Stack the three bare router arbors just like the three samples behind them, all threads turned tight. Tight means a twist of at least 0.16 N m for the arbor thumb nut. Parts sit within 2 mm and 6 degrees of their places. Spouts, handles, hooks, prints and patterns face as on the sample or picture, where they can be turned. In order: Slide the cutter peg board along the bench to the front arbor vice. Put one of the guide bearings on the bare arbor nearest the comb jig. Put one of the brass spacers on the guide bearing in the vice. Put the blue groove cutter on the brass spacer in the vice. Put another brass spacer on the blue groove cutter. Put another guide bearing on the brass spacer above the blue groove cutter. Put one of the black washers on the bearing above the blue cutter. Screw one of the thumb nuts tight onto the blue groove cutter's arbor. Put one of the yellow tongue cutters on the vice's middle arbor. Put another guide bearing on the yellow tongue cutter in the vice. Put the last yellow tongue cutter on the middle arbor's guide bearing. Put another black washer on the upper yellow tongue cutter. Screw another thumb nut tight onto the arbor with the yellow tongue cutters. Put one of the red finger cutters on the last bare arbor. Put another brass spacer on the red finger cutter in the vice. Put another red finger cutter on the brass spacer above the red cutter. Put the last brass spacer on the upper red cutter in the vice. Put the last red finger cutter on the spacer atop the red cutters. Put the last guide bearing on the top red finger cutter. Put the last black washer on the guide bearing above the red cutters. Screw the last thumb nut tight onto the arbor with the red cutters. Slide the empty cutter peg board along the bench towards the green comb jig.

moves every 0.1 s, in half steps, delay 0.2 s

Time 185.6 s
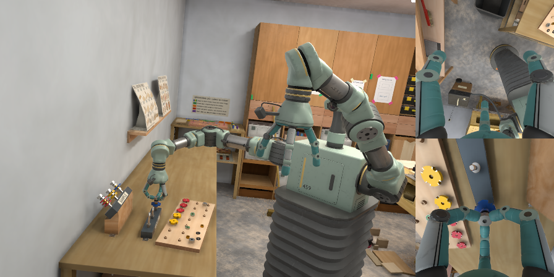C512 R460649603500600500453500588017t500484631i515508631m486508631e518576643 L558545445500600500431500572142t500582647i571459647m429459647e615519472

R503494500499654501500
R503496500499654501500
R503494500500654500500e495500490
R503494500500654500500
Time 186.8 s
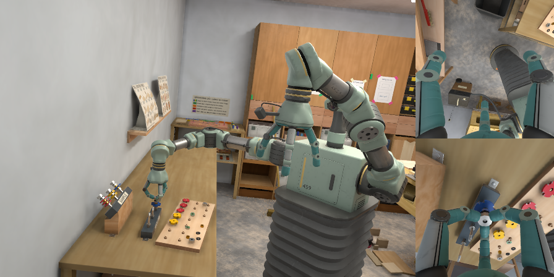C512 R460649603500600500596500471017t500483631i515508631m486508631e518578643 L558545445500600500431500572142t500582647i571459647m429459647e615519472

R504494501500654500500
R504494501500654500500i481491486m518491486
R504494501500654500500
R504496501500654500500e494498492
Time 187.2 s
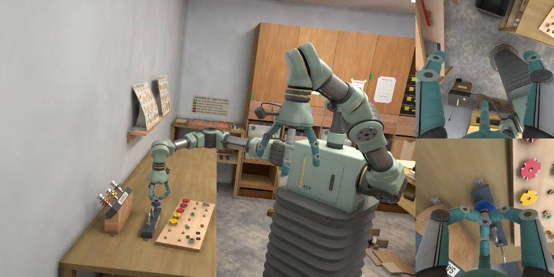C512 R460649603500600500544500410017t500484631i515508631m486508631e518578644 L558545445500600500431500572142t500582647i571459647m429459647e615519472

R506494500500654500500
R506494500500654500500
R506496500500652500500
R506496500500628500500
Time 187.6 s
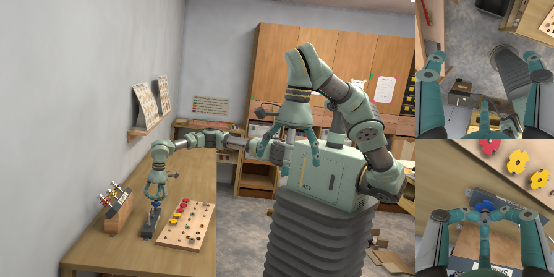C512 R460649603500600500455500411017t500484631i515508631m486508631e518578643 L558545445500600500431500572142t500582647i571459647m429459647e615519472

R506494500500588500500
R504494498500552500500
R504494498500528500500
R504494498499520501500
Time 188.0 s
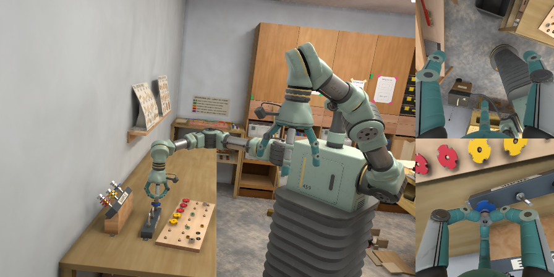C512 R460649603500600500420500440017t500484631i515509631m486508631e518579643 L558545445500600500431500572142t500582647i571459647m429459647e615519472

R504494498499516501500
R504494498500516500500
R504494498500516500500t500510494i484492489m516493488
R504494498500516500500t500508495i486494491m514494490
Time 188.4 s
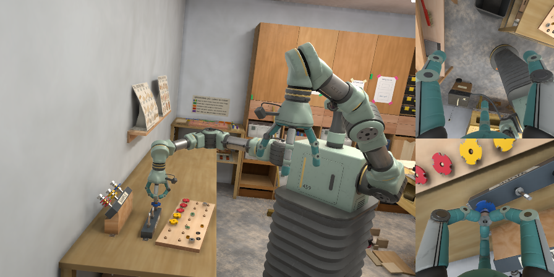C512 R460649603500600500414500449017t500484631i515509631m486508631e518579644 L558545445500600500431500572142t500582647i571459647m429459647e615519472

R504494498500514500500t500510494i484493489m516493488
R504496498500514500500t500511493i482491487m518492487
R504496498501514501500t500512492i481491486m519491485
R504496498501516501500
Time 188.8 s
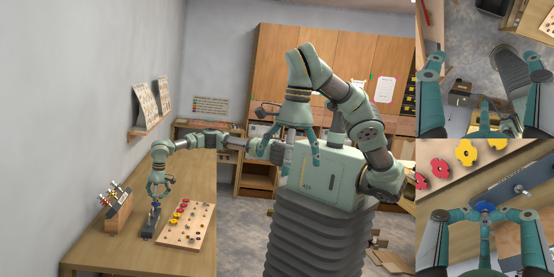C512 R460649603500600500410500456017t500484631i515509631m486509631e518579643 L558545445500600500431500572142t500582647i571459647m429459647e615519472

R504494498501516501500
R504494498500516500500
R504494498500516500500e498512493
R504494496499514501500e498524493
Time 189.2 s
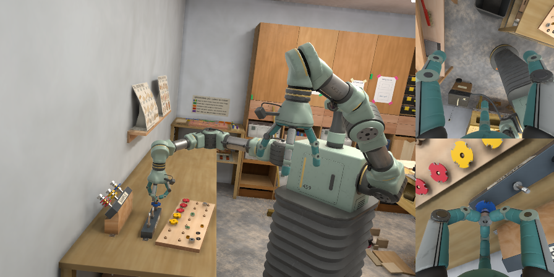C512 R460649603500600501407500464017t500484631i515509631m486509631e518579643 L558545445500600500431500572142t500582647i571459647m429459647e615519472

R504494493499514501500e499540492
R502494494500514500500e499546492
R503494497500514500500e499546492
R503494500500512500500
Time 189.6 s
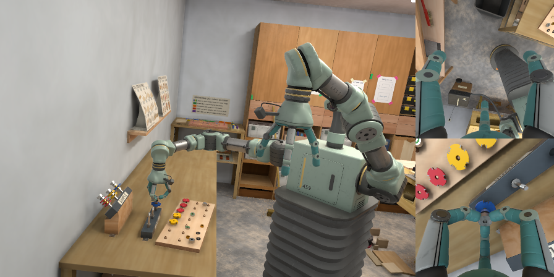C512 R460649603500600500404500471017t500484631i514509631m486508631e518583644 L558545445500600500431500572142t500582647i571459647m429459647e615519472

hold
hold
hold
hold
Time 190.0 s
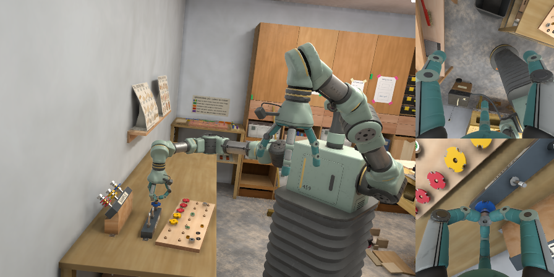C512 R460649603500600500403500476017t500484631i514509631m486508631e519587644 L558545445500600500431500572142t500582647i571459647m429459647e614520473

Rt500511493i482491486m518492486
Rt500505497i491495494m509496494
Rt500499500i499500500m501500500
Rt500498500i501501500m499501500
Rt500498500i502502500m498501500
Rt500497499i503502499m498501499
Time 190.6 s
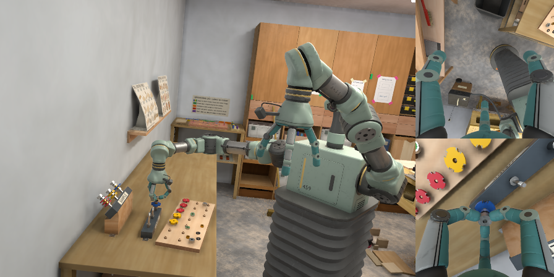C512 R460649603500600500403500476020t500482632i515509632m485509632e519587644 L558545445500600500431500572142t500582647i571459647m429459647e614520473

Rt500496500i504502500m496502500
Rt500496500m496502500
hold
Rt500499501
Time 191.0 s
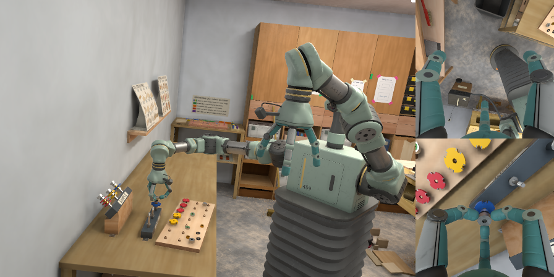C512 R460649603500600500403500476029t500478632i519511632m481511632e519587643 L558545445500600500431500572142t500582647i571459647m429459647e614520473

Ri501500501
R504498501500472500500
R504498501500428500500
R504496501500386500500
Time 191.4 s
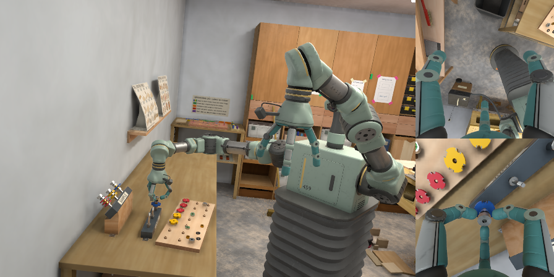C512 R460649603500600500403500474031t500477633i520512633m479512632e519587644 L558545445500600500431500572142t500582647i571459647m429459647e614520473

R503496500500360500500
R503496500500350500500
R503496500500348500500
R503496500500346500500
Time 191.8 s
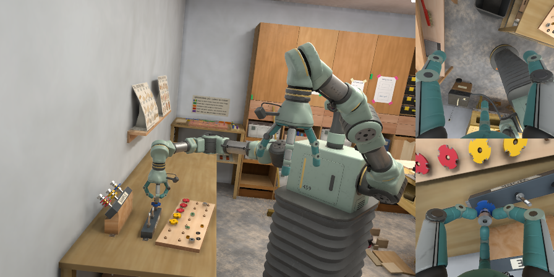C512 R460649603500600500439500421031t500477633i521512633m479512632e519586644 L558545445500600500431500572142t500582647i571459647m429459647e614520473

R504498501500346500500
R503496500500346500500
R504496501500346500500
R504496498500346500500
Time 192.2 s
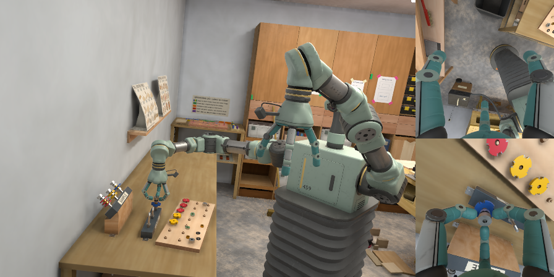C512 R460649603500600500526500403032t500477633i521511633m479512632e519585644 L558545445500600500431500572142t500582647i571459647m429459647e614520473

R504496498500346500500
R504498498500346500500
R503496500500346500500
R503496503500346500500
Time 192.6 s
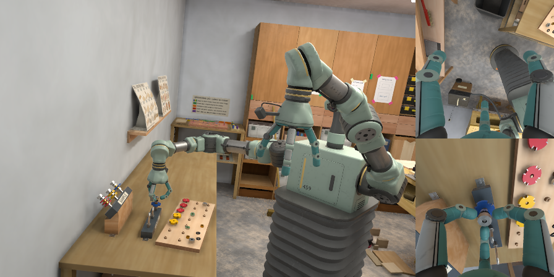C512 R460649603500600500588500453032t500477633i521512633m479512632e518585644 L558545445500600500431500572142t500582647i571459647m429459647e614520473

R503496503500346500500
R504496501500346500500
R503496500500346500500
R504496498500346500500
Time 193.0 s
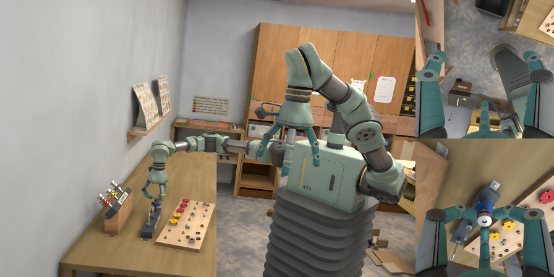C512 R460649603500600500594500533032t500477633i521511633m479512632e518584644 L558545445500600500431500572142t500582647i571459647m429459647e614520473

R503498500500346500500
R503496500500346500500
R503496500500346500500
R504496501500348500500
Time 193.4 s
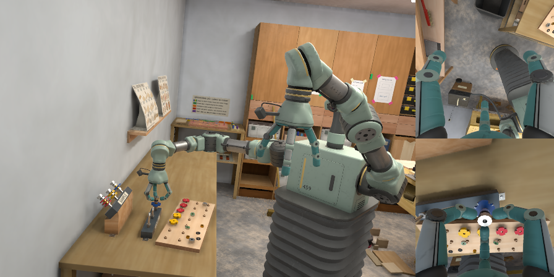C512 R460649603500600500540500592032t500477633i521511633m479512632e518584644 L558545445500600500431500572142t500582647i571459647m429459647e614520473

R503496500500348500500
R503496500500346500500
R503498500500346500500
R503496500500346500500
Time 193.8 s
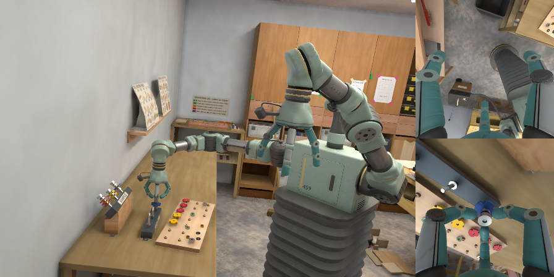C512 R460649603500600500461500592032t500477633i521511633m479512632e518583644 L558545445500600500431500572142t500582647i571459647m429459647e614520473

R504496501500346500500
R504496501500368500500
R504496498500402500500
R503498500500436500500
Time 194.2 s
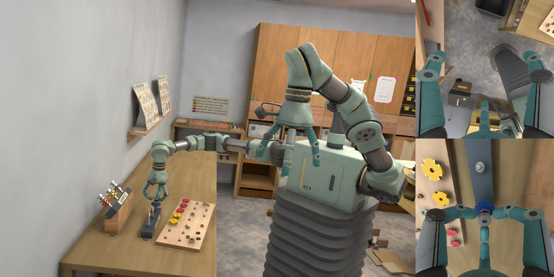C512 R460649603500600500411500545032t500477633i521511633m479512632e519583644 L558545445500600500431500572142t500582647i571459647m429459647e614520473

R503496500500454500500
R503496500500462500500
R503496500500466500500
R503496500500466500500
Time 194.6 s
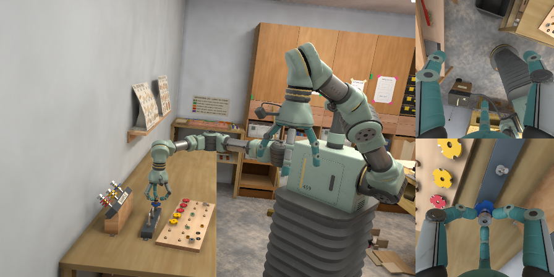C512 R460649603500600500401500514031t500477633i521511633m479512632e518582644 L558545445500600500431500572142t500582647i571459647m429459647e614520473

R504496498500468500500e494492492
R504496498500474500500e491480492
R503496500500482500500
hold
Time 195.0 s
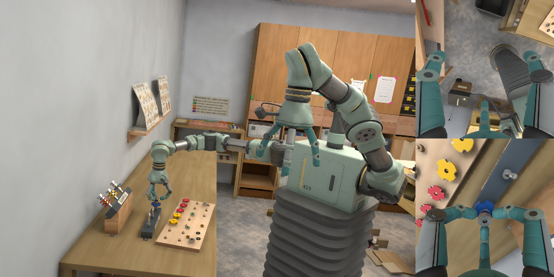C512 R460649603500600500400500497031t500477633i521511633m479512632e518581644 L558545445500600500431500572142t500582647i571459647m429459647e614520473

hold
hold
hold
Rt500501500i499500500
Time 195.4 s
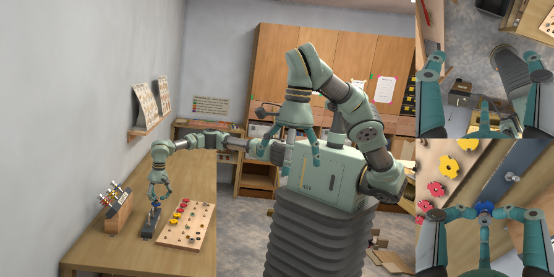C512 R460649603500600500400500493031t500477633i521512633m479512632e518580644 L558545445500600500431500572142t500582647i571459647m429459647e615519472

Rt500505500i495498500m504498500
hold
Rt500504500i495497500
Rt500501500i495497500m504498500
Rt500498500m504498501
Ri500500499m504498500
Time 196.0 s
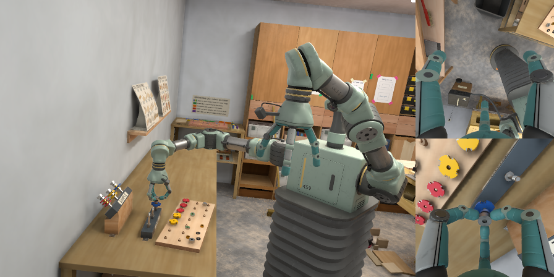C512 R460649603500600500400500493022t500481633i516509633m483510632e518580644 L558545445500600500431500572142t500582647i571459647m429459647e615519472

Rt500503498i495497496m504498497
Rt500510495i488493491m511494492
Rt500510495
Rt500507496i489494493m509495494
R504496501501528501500t500508495i487493491m511494492
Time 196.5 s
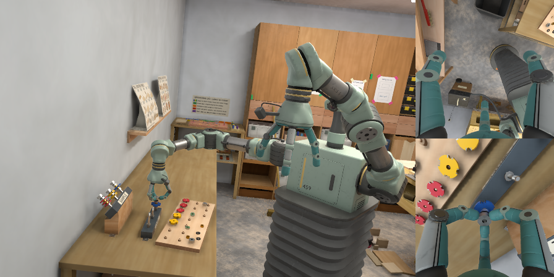C512 R460649603500600500400500493018t500482632i514508632m485508632e518580643 L558545445500600500431500572142t500582647i571459647m429459647e615519472

R504496501500570500500t500509495i485492490m513493491
R504496501500610500500e494498495
R504496501500632500500
R504496501500642500500t500509494i484492489m513492490
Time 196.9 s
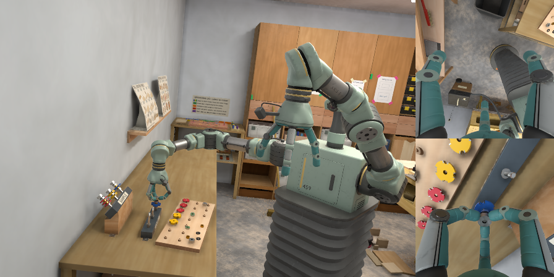C512 R460649603500600500402500520018t500483632i514508632m486509632e518580643 L558545445500600500431500572142t500582647i571459647m429459647e615519472

R504496501501644501500t500511493i482492487m515491488
R504496501500646500500t500512492i481491485m516490487
R504496501501646501500t500513491i480491484m517489486
R504496501499648501500
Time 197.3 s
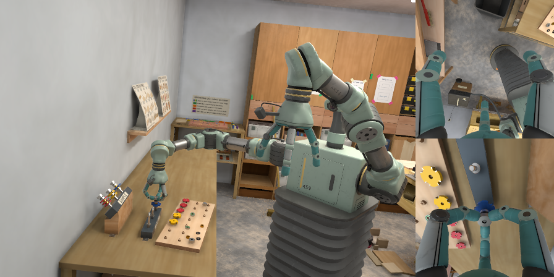C512 R460649603500600500451500587017t500483631i514507632m486509631e518580643 L558545445500600500431500572142t500582647i571459647m429459647e615519472

R506496500501646501500t500512492
R506494500499634501500
R506494500500614500500
R506494500500596500500
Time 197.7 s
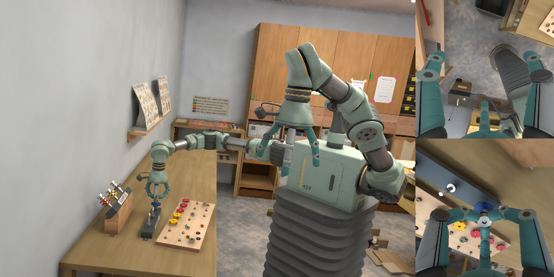C512 R460649603500600500516500599017t500483631i514507631m486509631e518581644 L558545445500600500431500572142t500582647i571459647m429459647e615519472

R506494500500586500500
R506496500500580500500i480493485
R504496498499580501500
R504496498500578500500
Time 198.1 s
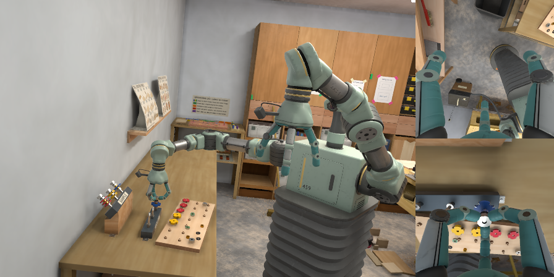C512 R460649603500600500561500579017t500483631i514507631m486509631e518581644 L558545445500600500431500572142t500582647i571459647m429459647e615519472

R504494498500578500500
R504496498500578500500
R504496498501578501500
R504496498501578501500e495496493
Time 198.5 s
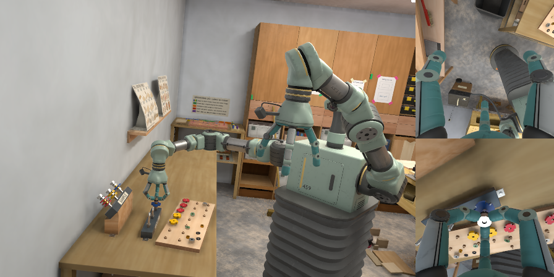C512 R460649603500600500590500543017t500483631i514507631m486509631e518581644 L558545445500600500431500572142t500582647i571459647m429459647e615519472

R504496498501578501500
R504494498500578500500t500508495i484496490m512491491
R504496498499578501500t500509494i482495488m513491490
R504496498499578501500t500511493i481494486m515490488
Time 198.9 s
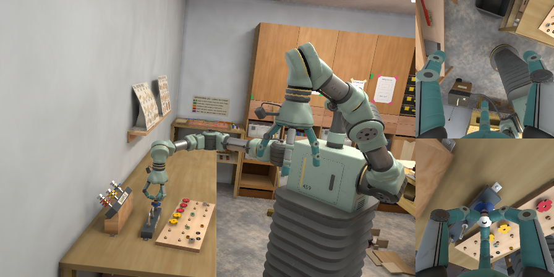C512 R460649603500600500600500502017t500483631i514508632m485509631e518581644 L558545445500600500431500572142t500582647i571459647m429459647e615519472

R504496498499578501500t500513492i479493485m518489486
R504496498500578500500
R504496498500578500500
R503496497500578500500i480493485
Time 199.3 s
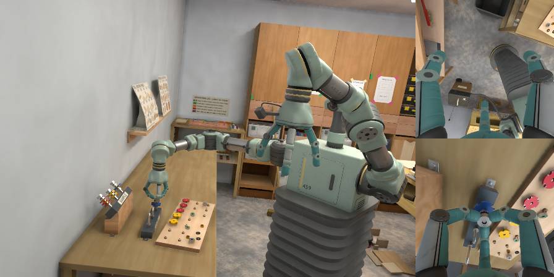C512 R460649603500600500594500466017t500483631i513508631m485508631e518581644 L558545445500600500431500572142t500582647i571459647m429459647e615519472

R503496497500578500500
R501496499500578500500
R501496499500578500500
R501496499501578501500
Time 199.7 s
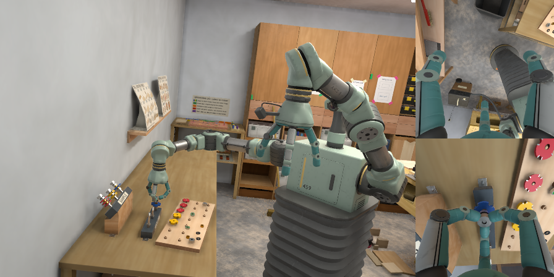C512 R461649603500600500568500427017t500483631i513508631m485508631e518582644 L558545445500600500431500572142t500582647i571459647m429459647e615519472

R501496499501578501500
R501496499500578500500
R501496499500578500500
R501496499500578500500
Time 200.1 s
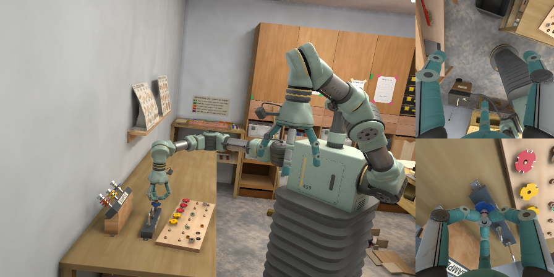C512 R461649603500600500533500406017t500483631i513507631m485509631e518582644 L558545445500600500431500572142t500582647i571459647m429459647e615519472

R501496499500578500500
R501496499500568500500
R500496500501554501500t500511493i478497485m516486486
R500496500501540501500
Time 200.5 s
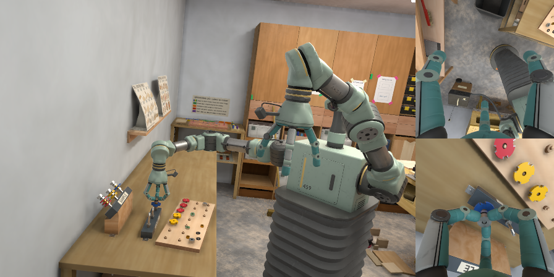C512 R461650603501600500498500400017t500484631i515505631m487512631e518583644 L558545445500600500431500572142t500582647i571459647m429459647e615519472

R500496500500532503500
R500496500499528501500i477499485m515483486
R503496500500492500500
hold
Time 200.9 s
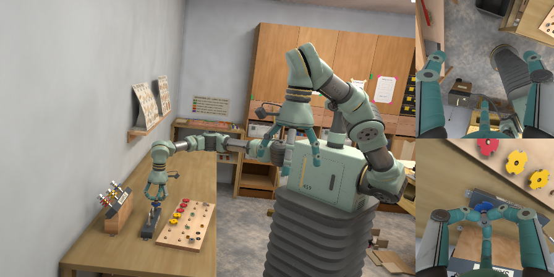C512 R461650603500600500479500402017t500484631i515504631m488512631e518583644 L558545445500600500431500572142t500582647i571459647m429459647e615519472

Ri476500485m513482486
hold
hold
R500496500t500506496i488499493m508492494
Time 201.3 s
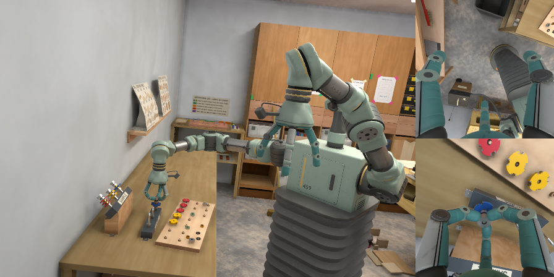C512 R461649603500600500486501401017t500484631i514505631m487511631e518583644 L558545445500600500431500572142t500582647i571459647m429459647e615519472

R499496501t500500499i500499500m501500500
Rt500498500i501500500m500501500
R499494501t500497500i502502500m498501500
R503478500500496500500t500497500i502503500m497501500
R508462497500492500500t500492500i507507499m492502500
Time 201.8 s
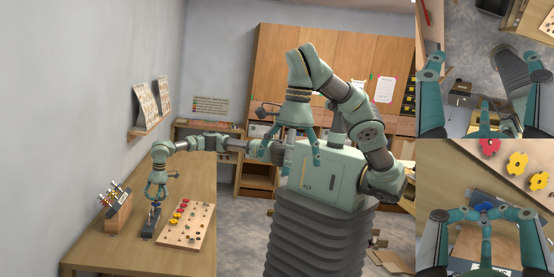C512 R460649603500600500486500401021t500481631i517504632m486513632e518583643 L558545445500600500431500572142t500582647i571459647m429459647e615519472

R523452483500480500500t500489502i511510500m489504501
R542454468500468500500i509509501m490503501
R561468450500458500500t500495501i505505501
R572480440500452500500m497500500
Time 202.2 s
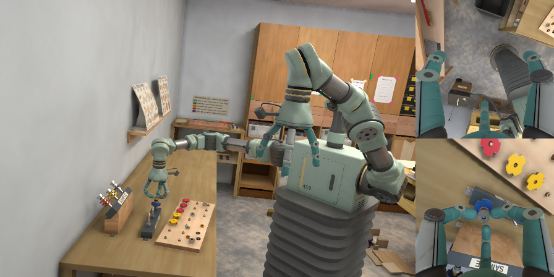C512 R462644601500600500494500400042t500471633i526513632m477516632e519581644 L558545445500600500431500572142t500582647i571459647m429459647e615519472

R577490434500450500500
R577498434500448500500
R574512435499448499500
R569528441499448499500
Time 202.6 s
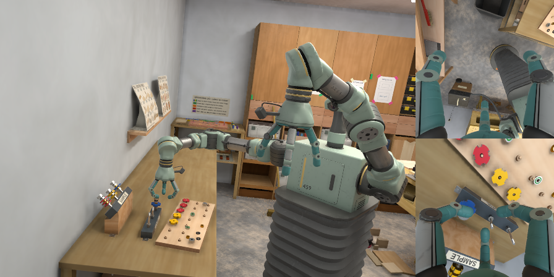C512 R473642591500600501520501402046t500469633i527515632m474516632e519581645 L558545445500600500431500572142t500582647i571459647m429459647e615519472

R557552451499448499500
R545568465500450500500
R530576478500456500500
R519570488500464500500
